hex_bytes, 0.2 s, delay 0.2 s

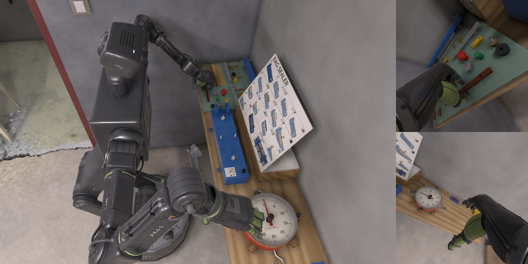R 96 666 258, 0 100 0, 100 0 5, 96, tips 15 -12 123, 21 106 124, 4 106 125, -13 107 122, -28 104 102. L 75 1080 1153, -4 97 25, -99 0 -16, 11, tips 15 -29 124, 15 -66 126, 6 -43 74, -9 -40 66, -21 -39 59. Base. Camera 1095, 2 79 62, 100 -3 0

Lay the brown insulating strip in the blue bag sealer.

800800800800800800000800800800800800800800800800800800800800800800800800800800800800F227FD7D980D80E84B7FF800800800800800800800800800800800800
